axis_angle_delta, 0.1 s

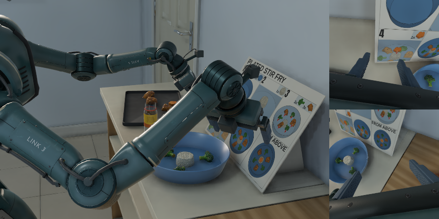R 604 -301 220, 47 44 -76, 67 -74 -1, 110. L 697 155 130, 61 -16 -78, -24 -97 1, 63. Base. Camera 193 -1068 611, 27 89 -37, 96 -28 1

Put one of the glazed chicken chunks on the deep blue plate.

right position: 0.0 0.0 0.0
left position: 0.6 4.7 -0.1; rotation: 0.02 0.05 1.00 10.0
base: 0.0 0.0 0.0
